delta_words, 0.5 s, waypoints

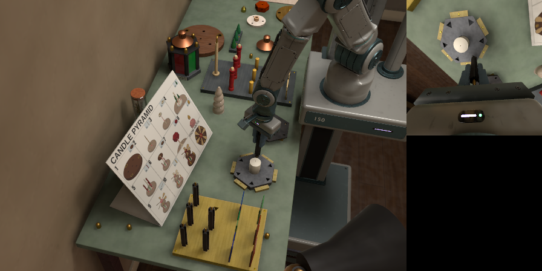R 179 1042 871, 0 100 0, -72 0 70, 16. Base. Camera 1145, 0 76 65, 100 0 0

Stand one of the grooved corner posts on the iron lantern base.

R down 11 tipaway 0 close 16 B500500500
